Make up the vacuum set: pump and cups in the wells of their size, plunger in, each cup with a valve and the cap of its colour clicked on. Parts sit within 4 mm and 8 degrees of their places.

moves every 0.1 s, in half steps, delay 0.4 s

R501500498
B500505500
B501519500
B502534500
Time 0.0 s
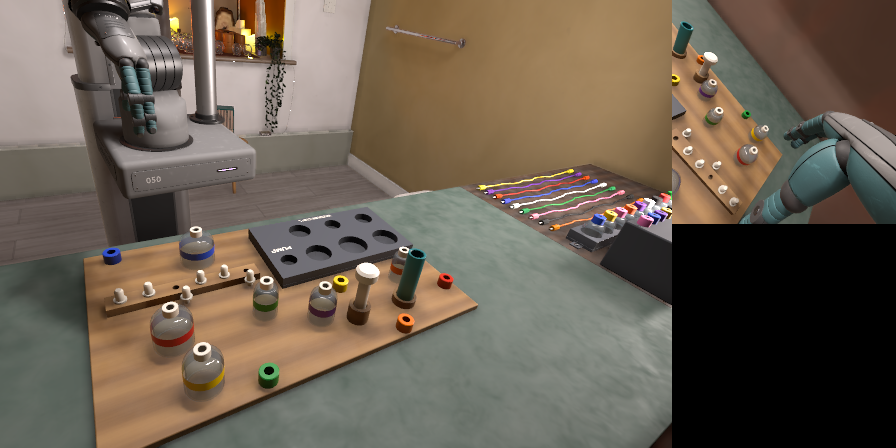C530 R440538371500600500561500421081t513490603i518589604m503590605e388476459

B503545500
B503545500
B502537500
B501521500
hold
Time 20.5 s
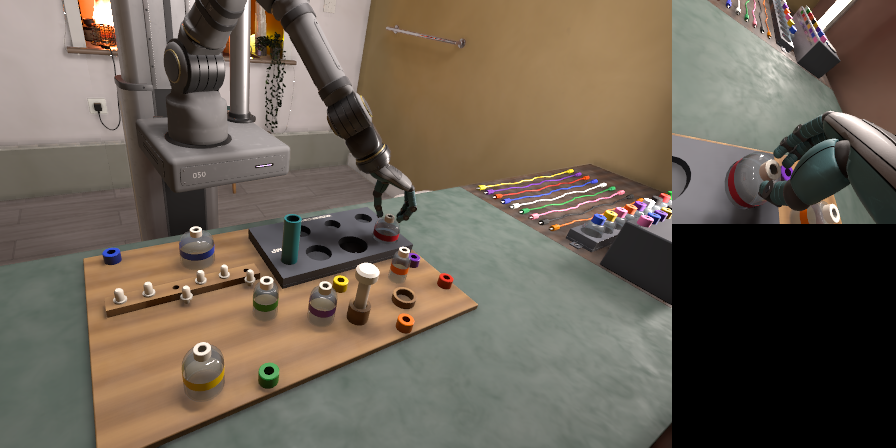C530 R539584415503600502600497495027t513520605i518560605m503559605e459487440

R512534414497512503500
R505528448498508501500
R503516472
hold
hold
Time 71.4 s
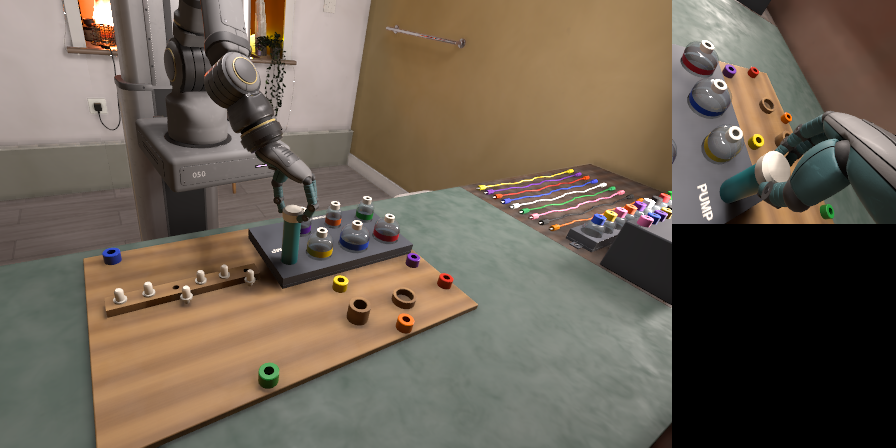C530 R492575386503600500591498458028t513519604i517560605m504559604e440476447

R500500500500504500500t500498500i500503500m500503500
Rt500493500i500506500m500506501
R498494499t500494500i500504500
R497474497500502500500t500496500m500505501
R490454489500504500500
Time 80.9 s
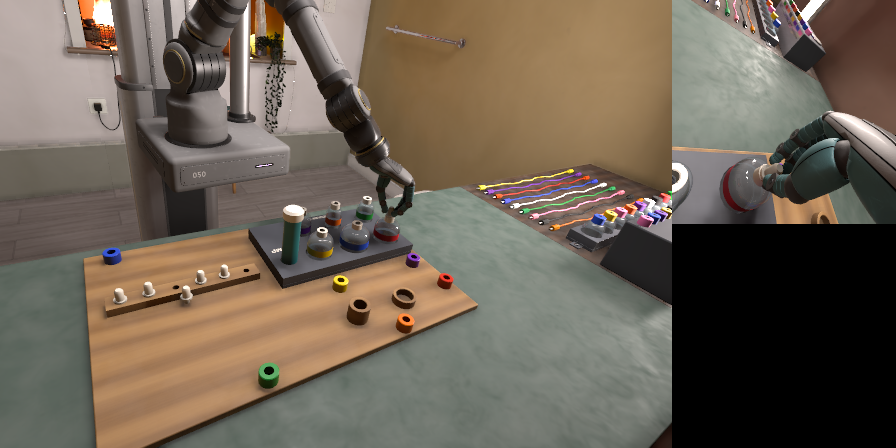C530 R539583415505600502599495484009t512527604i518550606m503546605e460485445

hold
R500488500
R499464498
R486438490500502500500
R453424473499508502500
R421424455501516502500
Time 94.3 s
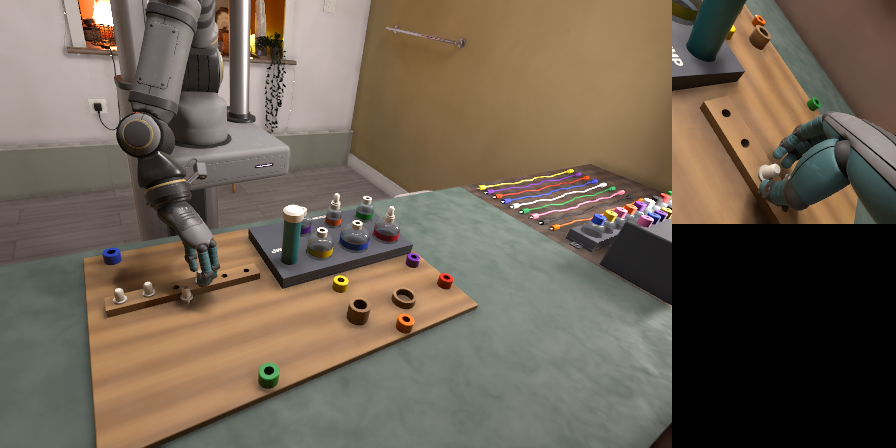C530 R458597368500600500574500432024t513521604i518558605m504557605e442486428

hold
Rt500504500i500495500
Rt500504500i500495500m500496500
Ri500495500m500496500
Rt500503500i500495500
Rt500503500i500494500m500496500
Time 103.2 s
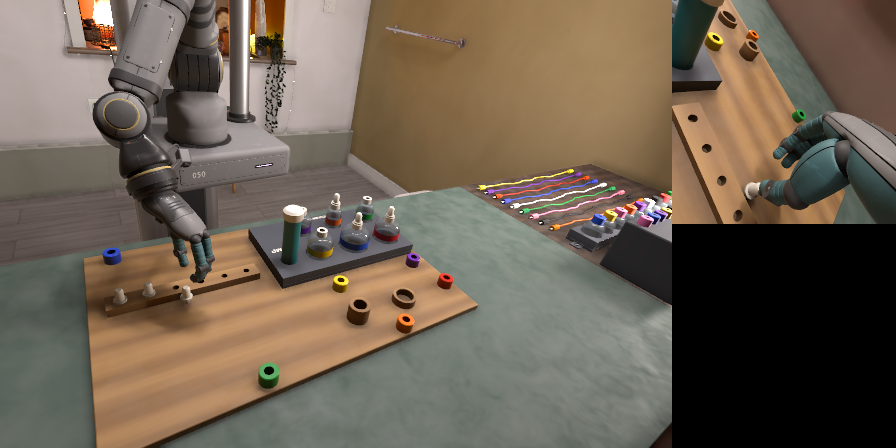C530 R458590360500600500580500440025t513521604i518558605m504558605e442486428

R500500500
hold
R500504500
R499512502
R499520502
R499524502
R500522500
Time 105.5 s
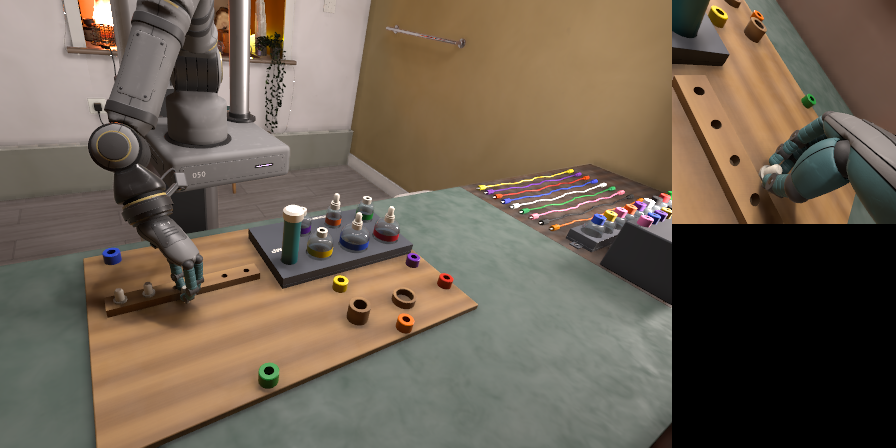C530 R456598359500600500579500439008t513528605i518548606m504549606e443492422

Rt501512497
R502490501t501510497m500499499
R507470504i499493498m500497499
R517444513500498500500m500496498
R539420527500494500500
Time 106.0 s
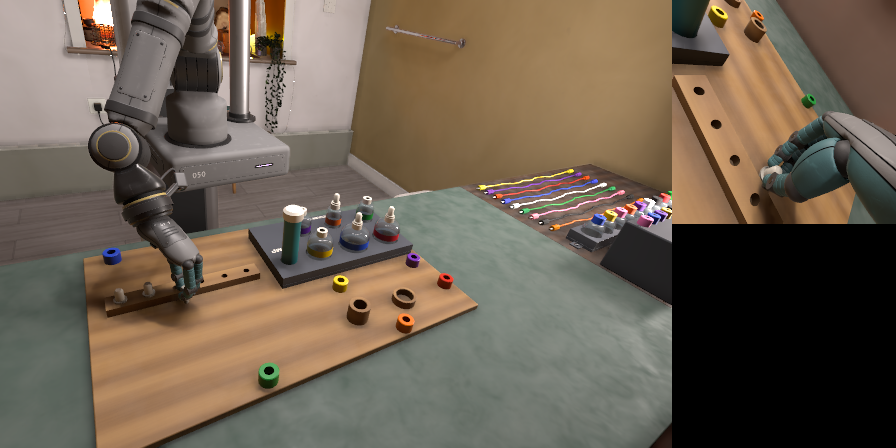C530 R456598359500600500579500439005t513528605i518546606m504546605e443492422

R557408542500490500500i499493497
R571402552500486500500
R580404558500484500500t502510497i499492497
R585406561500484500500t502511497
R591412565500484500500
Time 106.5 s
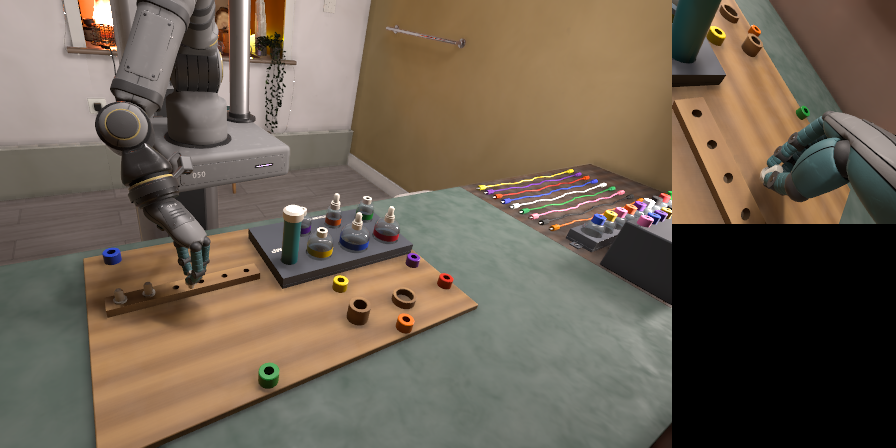C530 R459590361500600500580500440004t512529604i518546606m503546605e442488427

R594418568502484501500
R599426571502482501500
R603436572502482501500
R606454575500480500500
R606482575500480500500
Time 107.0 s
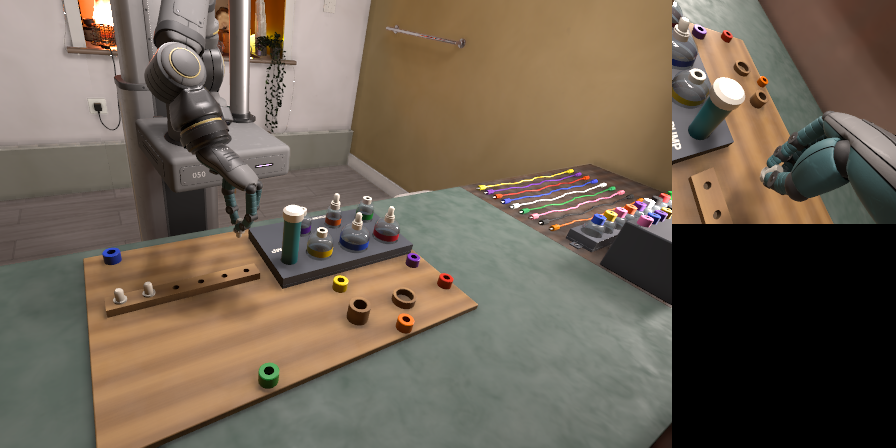C530 R475572373500600499586500449003t512530604i519545606m503546605e440478443

R599518571500482500500
R580558558501486498500
R557586542501490498500
R533590523i498491496
R516576510500498500500e541520471
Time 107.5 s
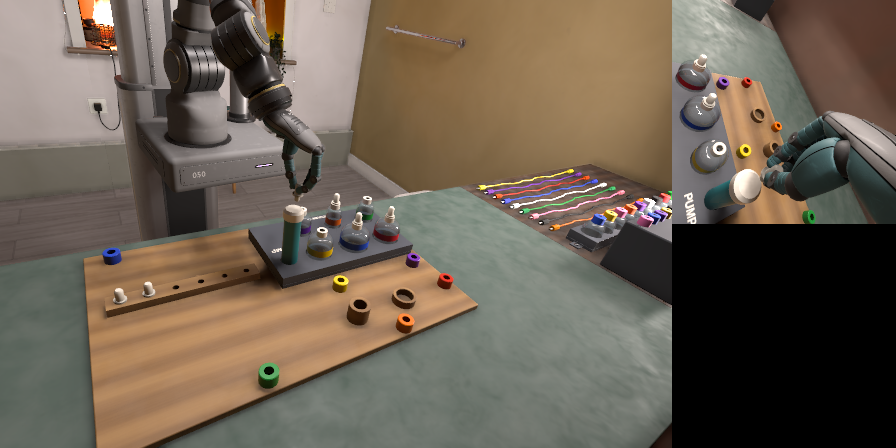C530 R496562387499600500592500460003t512530604i519545606m503546605e438474453

R503548503e527512482
hold
hold
hold
hold
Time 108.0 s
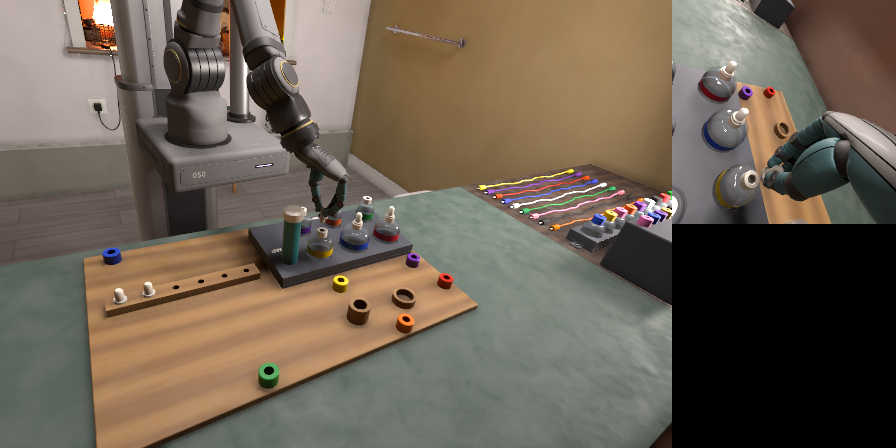C530 R505577394500600500594500465003t512529604i518545606m503546605e445477449

R500500500
hold
Rt503511496
R504502501
R504506501
R504510501
R502512501
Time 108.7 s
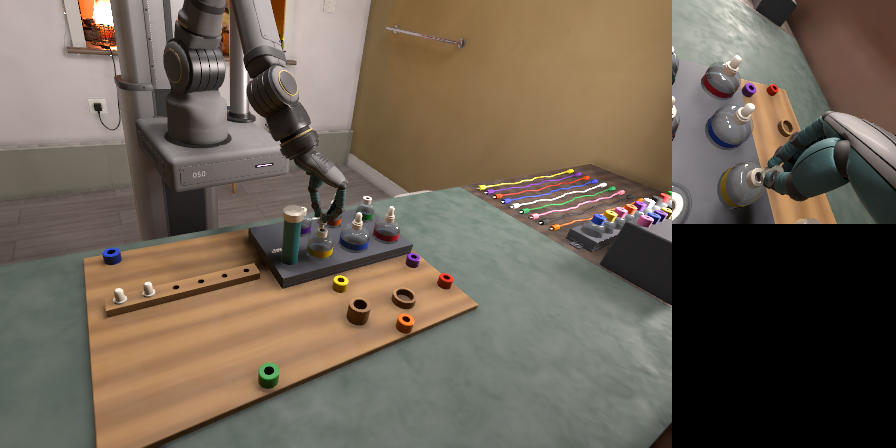C530 R505579394500600500594500465003t512529604i518545606m503546605e447478448

R500514500
R500514500
R500516500
R500512500
hold
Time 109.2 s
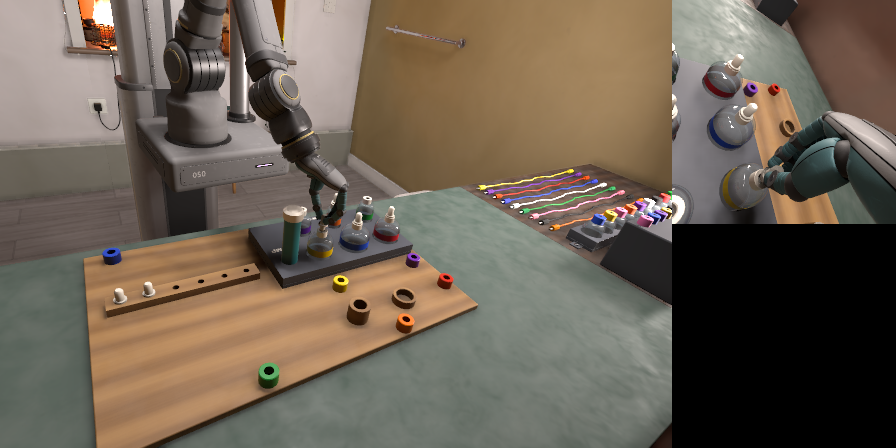C530 R506580395500600500594500465003t513530604i518545606m503545605e448478447

hold
hold
Rt501511497i499492497
Rt501505499i500496499m500499500
Rt500499500i501500500m500501500
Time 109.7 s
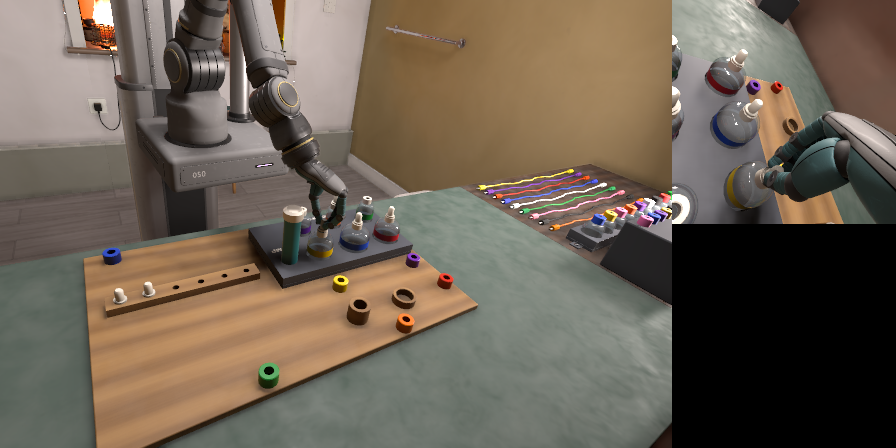C530 R506582395500600500594500465003t513530604i518545606m503545605e449479446

Ri500501500
Rt500498500i500502500m500502500
Rt500498500i499502500m500502500
Rt500497500i500504500m500504500
Rt500492500i500511500m500511500
Rt500493500i500510499m500510500
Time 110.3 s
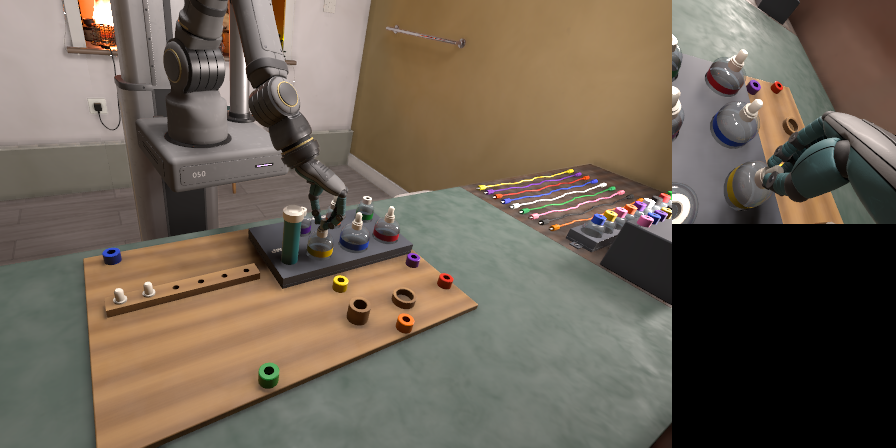C530 R506582395500600500594500465006t513528605i518546606m503546605e449479446

Rt500496500
hold
Ri500501500
hold
R499484498
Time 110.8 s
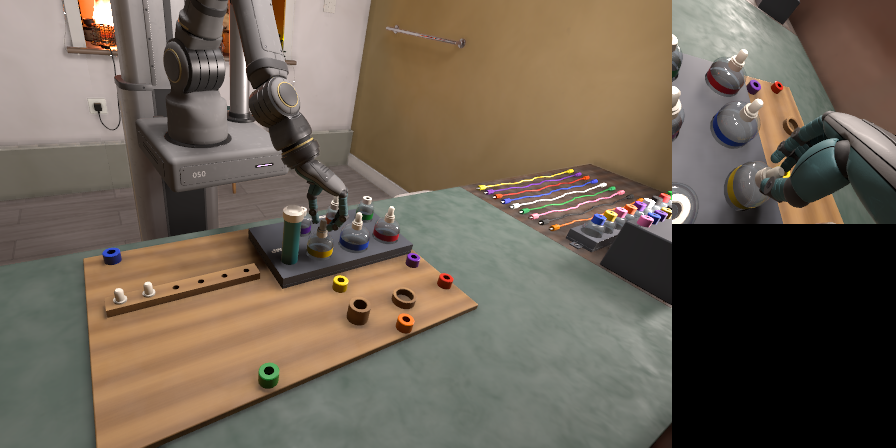C530 R506583395500600500594500465021t513522605i518555606m503555605e449479446

R499458498
R486430490500502500500
R466408479500508500500
R435414462500516500500
R406436447500524500500
R389470436502528501500
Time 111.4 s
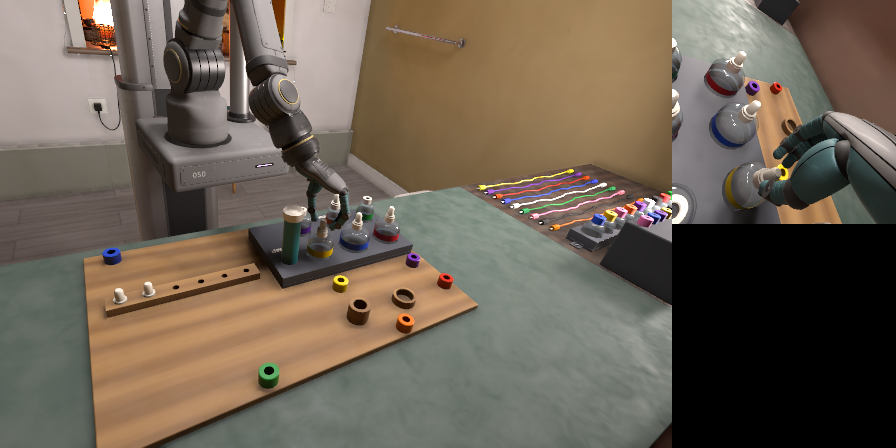C530 R506581395500600500594500466025t513520605i518558605m503558605e448479447

R378500429502530501500
R376524428502530501500
R378538429500532500500
R380548429499532502500
R381554432499530502500
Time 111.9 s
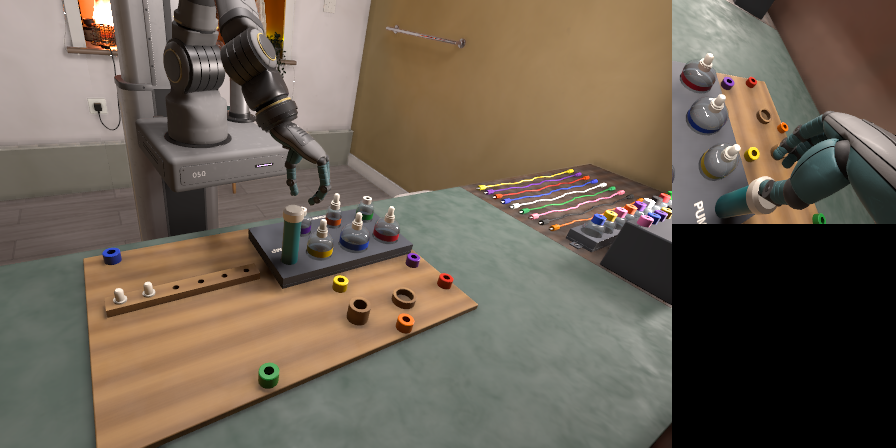C530 R494567388500600500590500456025t513521605i518558605m503558605e438474453

R383562432499530502500
R385566433498528499500
R389572436498528499500e514538423
R391574436498528499500
R405572444499524502500
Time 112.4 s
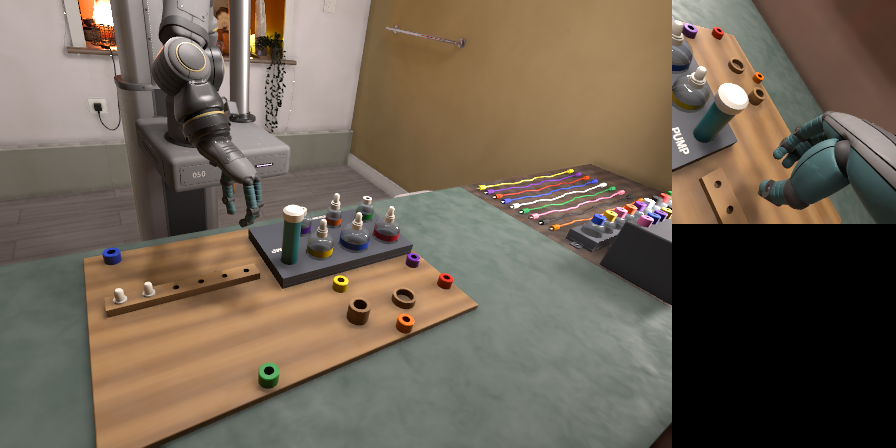C530 R470573374500600500579500438025t513521605i518558605m503558605e438476447

R425564456499520502500
R449548472
R473528485
R487514493
hold
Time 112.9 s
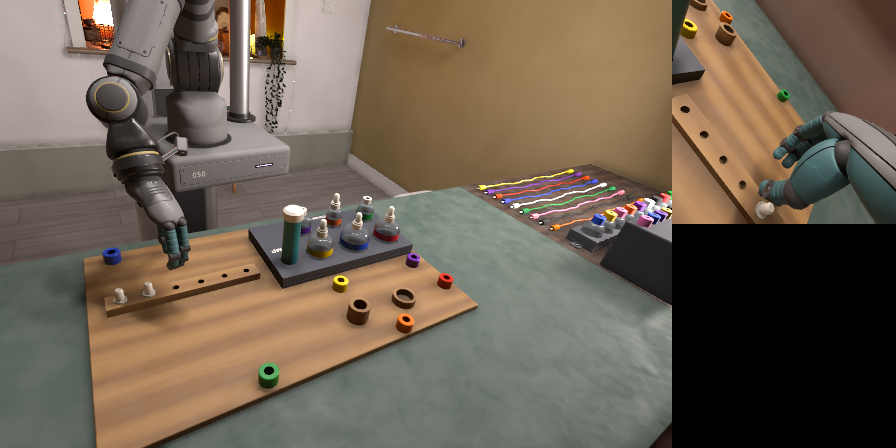C530 R449587361500600500566500425025t513521605i518558605m503558605e440483432

hold
hold
hold
R502508501
R501518502
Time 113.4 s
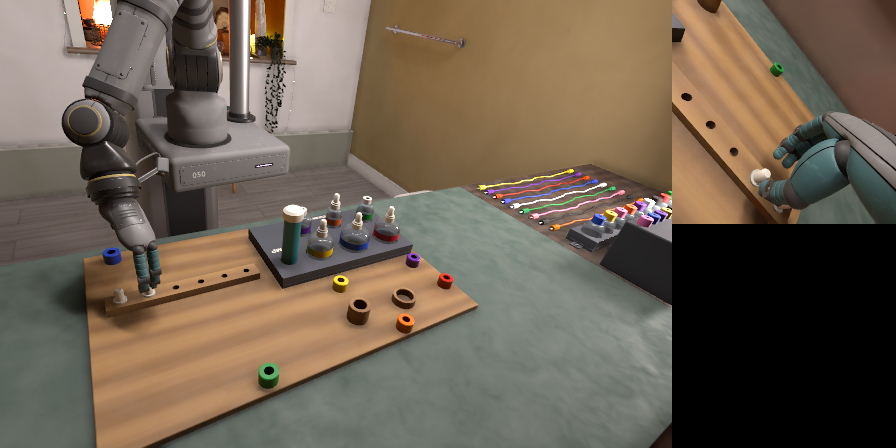C530 R442593358500600500562500421025t513521605i518558605m503558605e440488425

R501524502
R500524500
hold
hold
hold
hold
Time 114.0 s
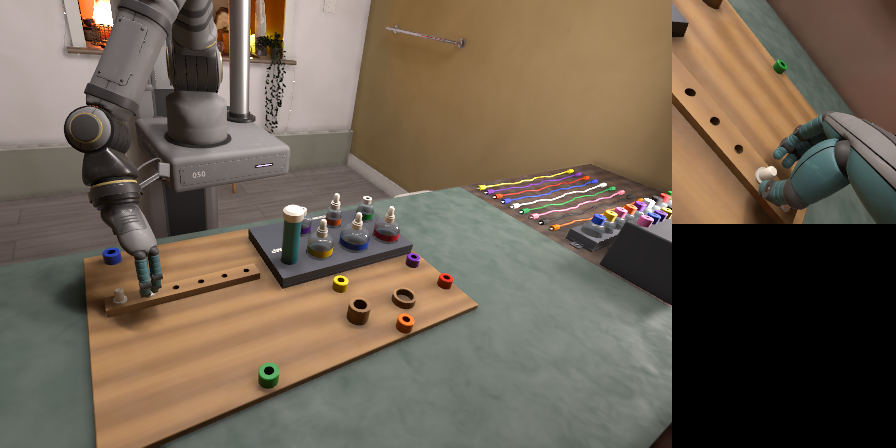C530 R442596358500600500562500421025t513521605i518558605m503558605e440489424

Rt500503500i500498500m500497500
R500500500t500506500i500496500m500495500
Ri500496500
Rt500505500i500496500m500495500
Rt500505500i500495500m500495500
Rt500505500m500495500
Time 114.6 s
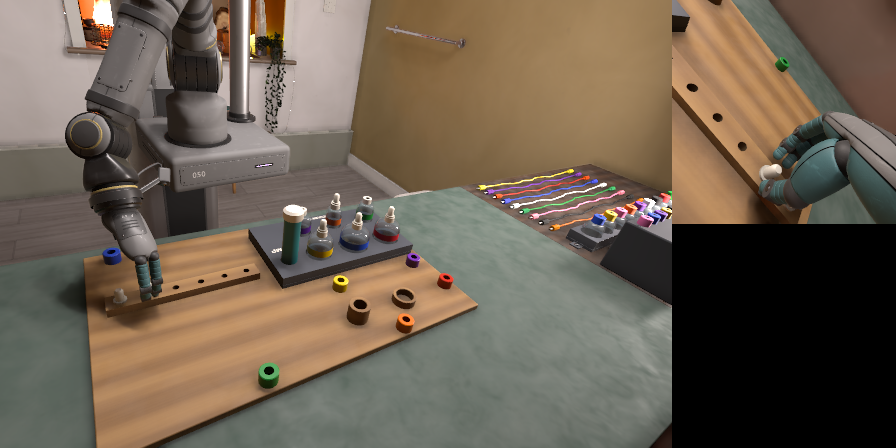C530 R442597358500600500562500421023t513522605i518557605m503557605e441490423

Rt500505500i500495500m500495500
Rt500505500i500495500m500495500
Rt500500499i500499500m500495500
Rm500495500
Rt500505499i500497499m501500500
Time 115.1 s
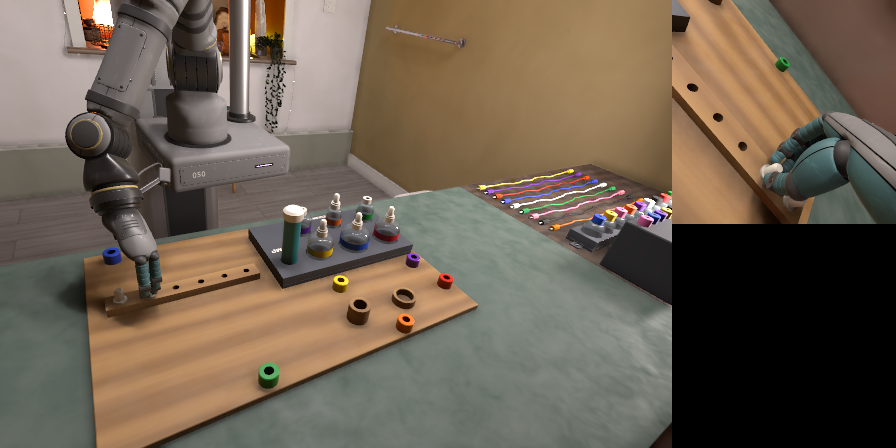C530 R442598358500600500562500421008t513529605i518551605m503550605e441490423

Rt500510498i500494498m501500499
R500496500t501511497i500493498m501499498
R502476501m500497498
R505452503t501508497
R523430523500494500500
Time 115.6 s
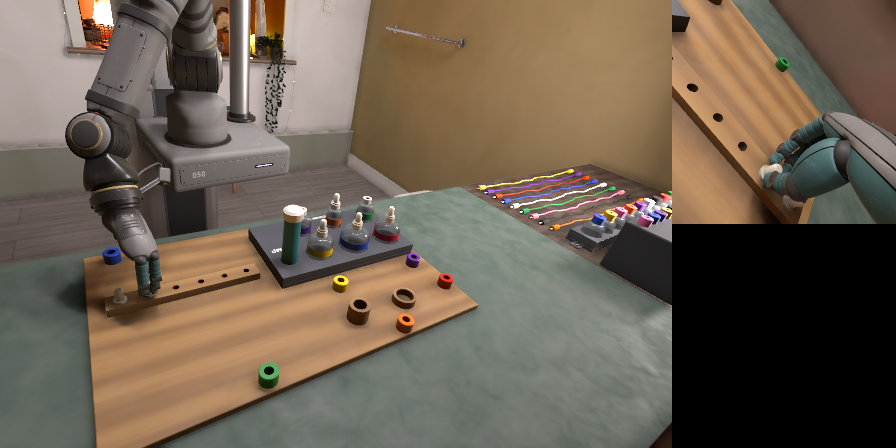C530 R442597358500600500562500421005t513530605i518549606m503545606e441490423

R544422545500486500500
R565424567500478500500
R578434580500472500500t501509498i499493498
R586446589500470500500t501511497i499492497
R591454594502468499500t502512496i499491497
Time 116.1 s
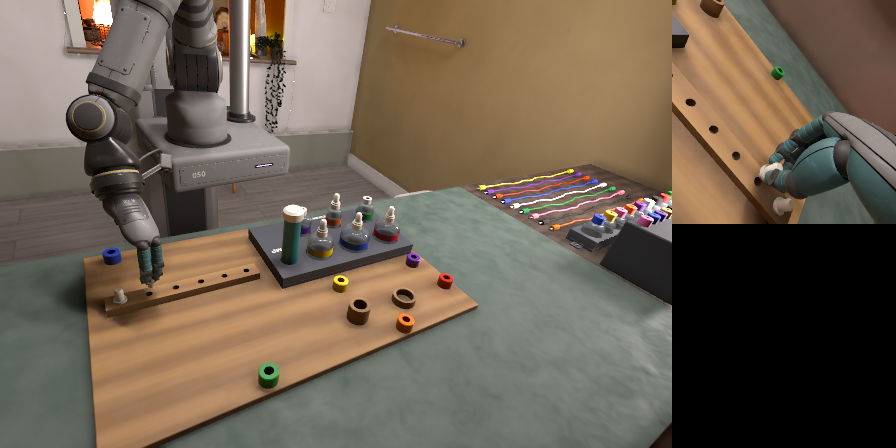C530 R444590360500600500563500422004t513531604i518549606m503546605e440486427

R595462595502468499500
R597468597502466499500
R597474597500466500500
R597478597500466500500
R597482597500466500500
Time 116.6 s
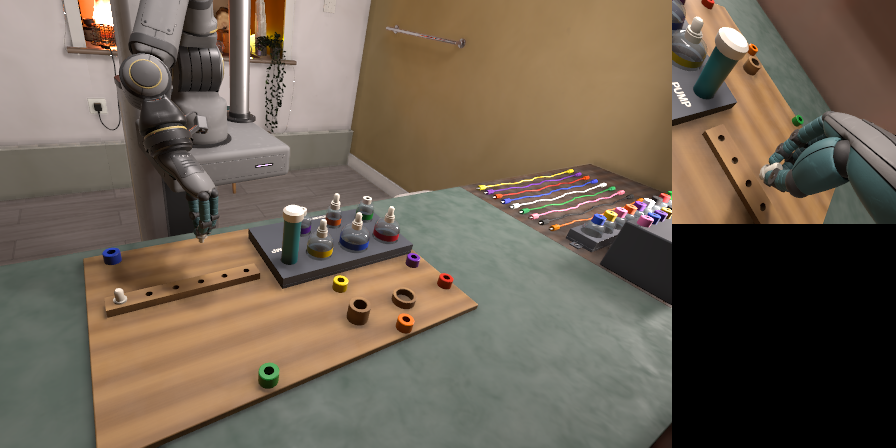C530 R460578376500600500576500435003t513532605i518549606m503546605e437477444

R597488597500466500500
R595498597502468499500
R590508592502470499500
R572522574502476499500
R550532552500482500500
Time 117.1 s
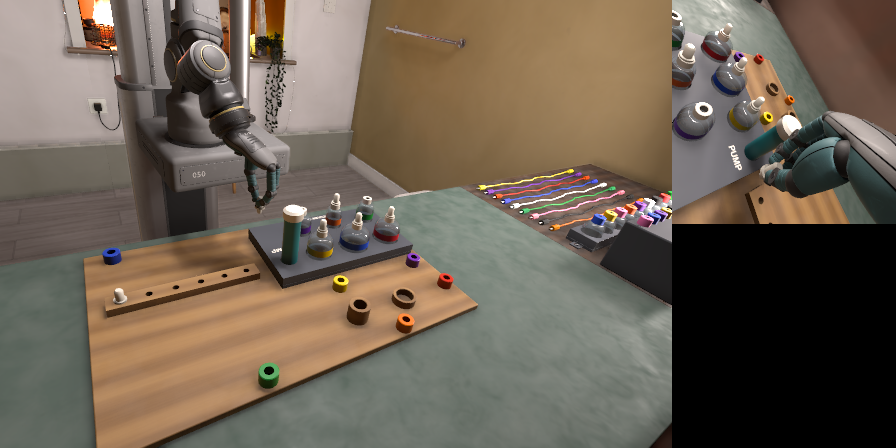C530 R479574395500600499589500454003t513532604i518549606m503546605e432473456

R528528528
hold
R503508503
hold
hold
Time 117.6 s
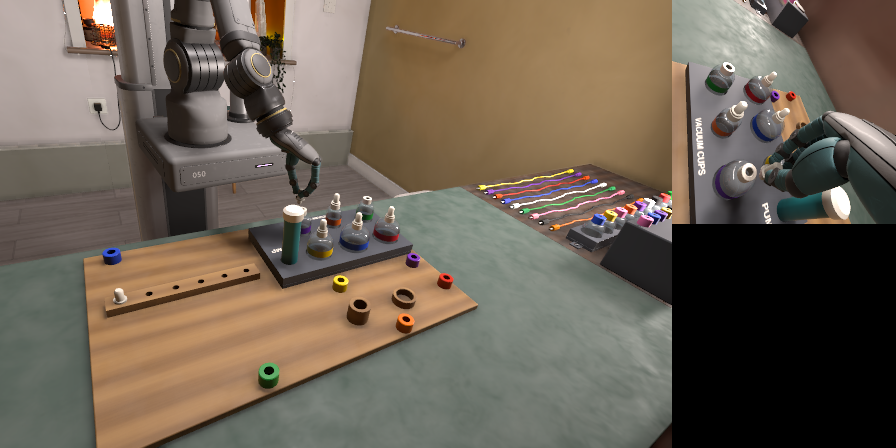C530 R494577410500600500595500470003t513532604i518549606m503546605e434473458

hold
R498500499501500498500
R496502499503500495500
R496504499504500491500
R496508499503500490500
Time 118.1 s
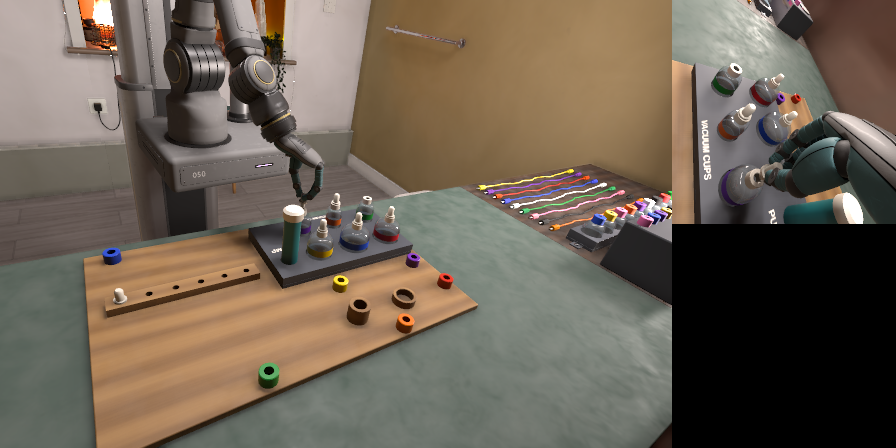C530 R494578411500600500596500471003t513532604i518549606m503546605e435473457

R499510498
R499514498
R499516498
R498516499
R500514500
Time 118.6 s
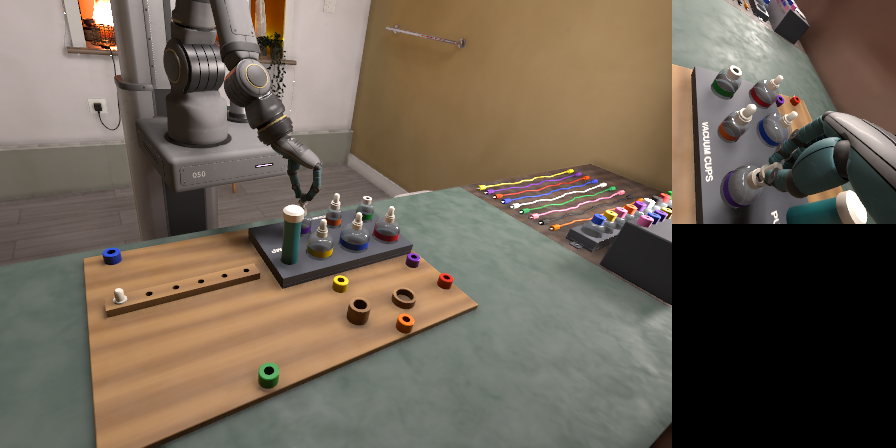C530 R494579411504600501596497471003t513532604i518549606m503546605e436474456

hold
hold
hold
R499500498
Ri499490496m500498500
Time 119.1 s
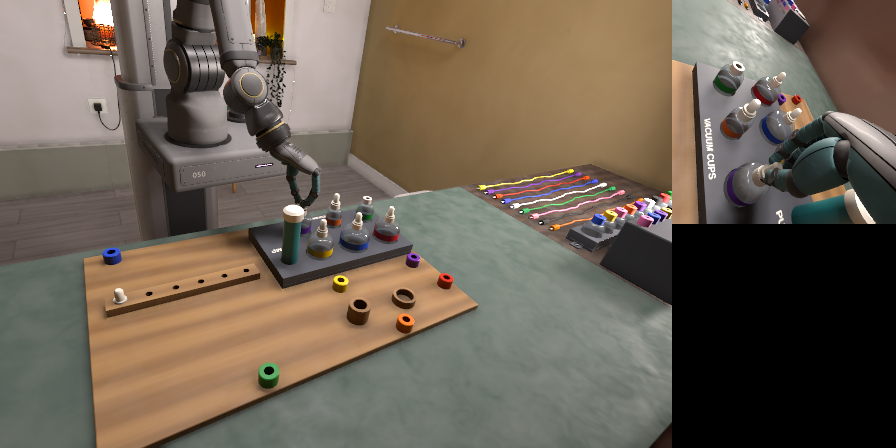C530 R494582411505600501596496471003t513532604i518549606m503546605e438474454

hold
Rt501507498i499494498m500499500
Rt500501500i500499500
Rt500499500i500501500m500501499
Rt500499500i500502500m500502499
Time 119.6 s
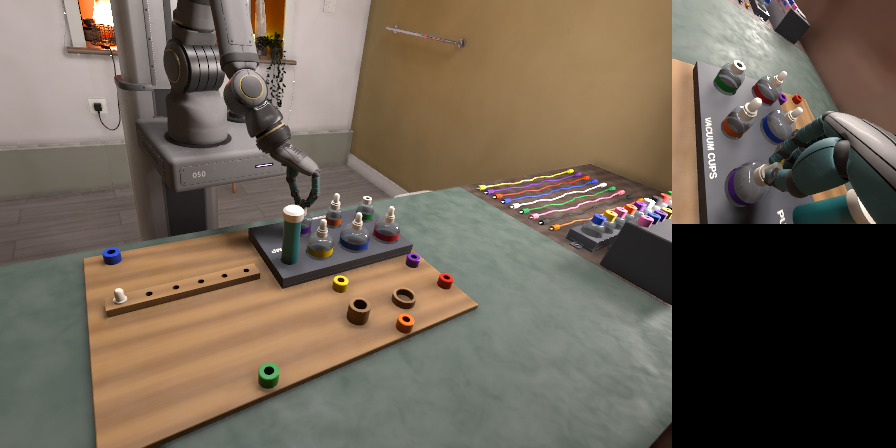C530 R494582411505600501596496471003t513532604i518549606m503546605e438474454

Rt500498500i500502500m500503500
Rt500498500i500503500m500503500
Rt500493499i500507499m500508500
Rt500491499i500507499m500510500
Rt500493500
hold
Ri499500500
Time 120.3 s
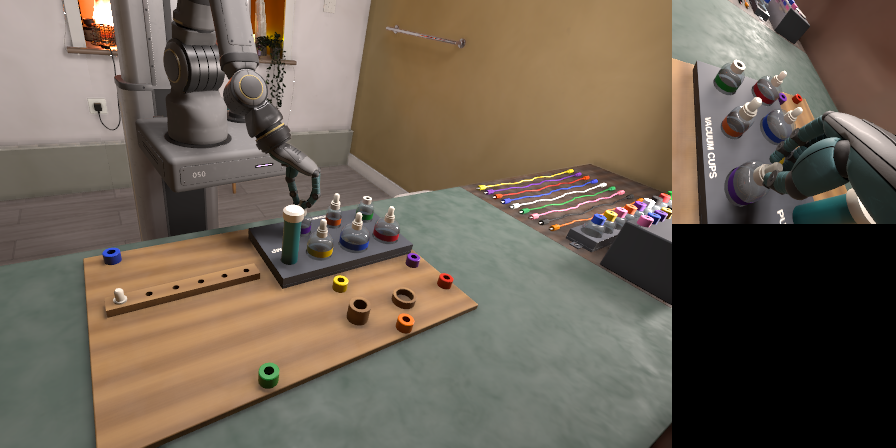C530 R494582411505600501596496471009t513529605i518552606m503548605e438474454

hold
R501490498
R497466497
R486444484500504500500
R457436458501512502500
R429446430501520502500
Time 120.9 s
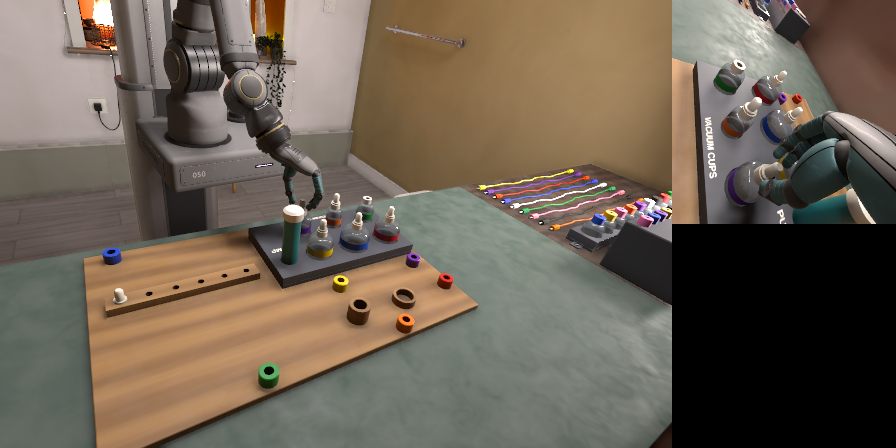C530 R494582411505600501596496471025t513521605i518558605m503558605e438474454

R408468410501524502500
R398490401499528502500
R393508396499528504500
R393518396499530504500
R393526396501528504500
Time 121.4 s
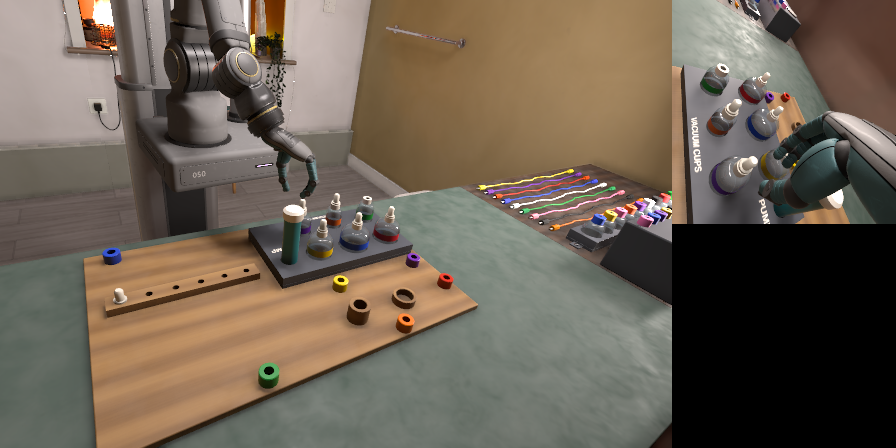C530 R489574406504600501594496467025t513521605i517558605m503558605e432473458

R393532396499528504500
R393538396499528504500
R394542398499530504500e530534415
R394546398499530502500
R398550401499528502500
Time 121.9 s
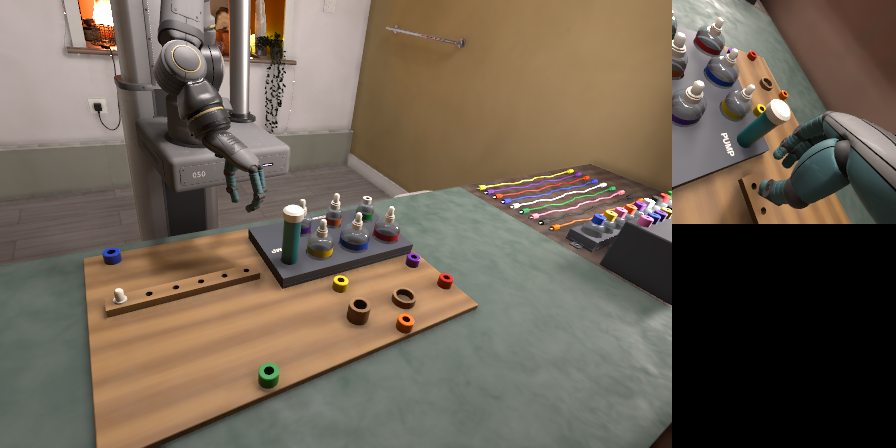C530 R469574387503600501586498450025t513521605i517558605m503558605e433474452

R399556403499526502500
R407558412499524504500
R426558427499520504500
R447550449498516501500
R471532470
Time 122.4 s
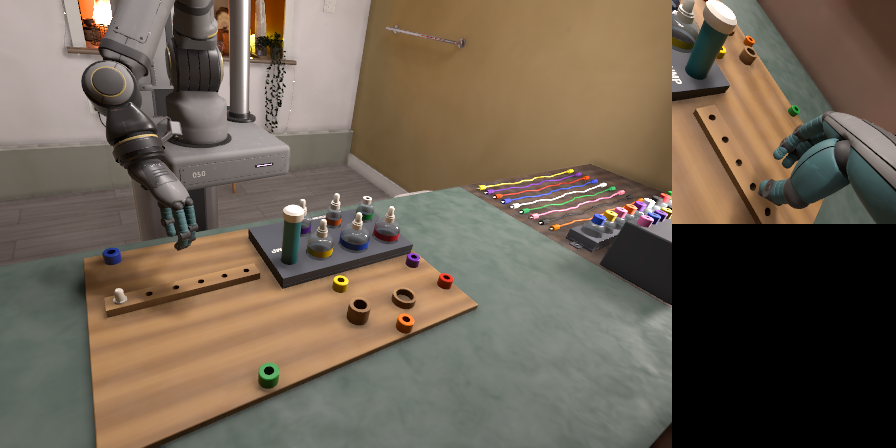C530 R449582367502600501575499434025t513521605i517558605m503558605e438481435

hold
hold
hold
R500500500
hold
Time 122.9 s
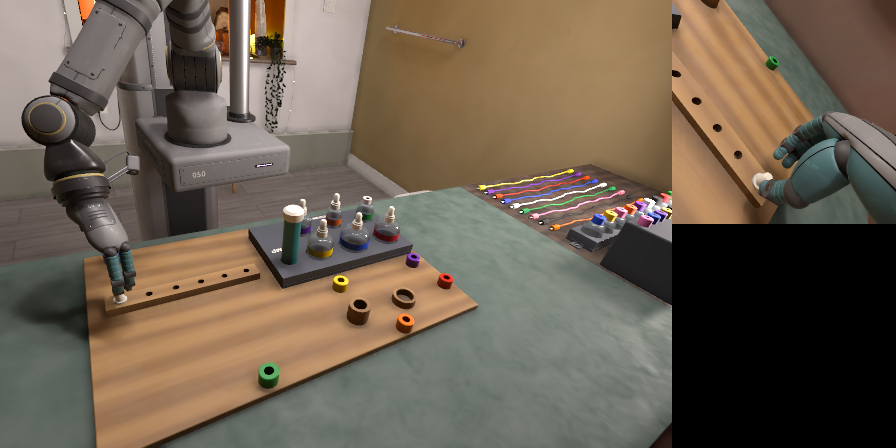C530 R435593353500600500566500425025t513521605i517558605m503558605e438491421

R500504500
R500512500
R499522502
R502524501
R502522501
R500514500
